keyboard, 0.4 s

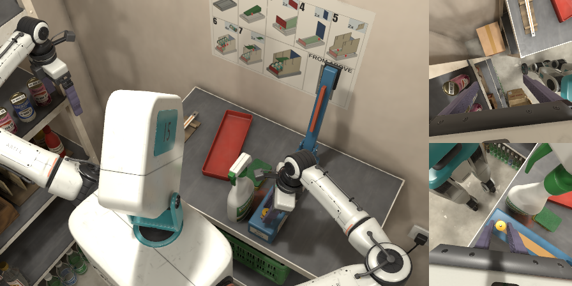R 109 1147 622, -24 97 3, 13 0 99, 37. L -489 980 924, 0 100 0, 74 0 -68, 128. Camera 1253, -3 79 61, 100 4 0

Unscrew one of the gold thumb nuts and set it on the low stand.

R> a1 s1 e48
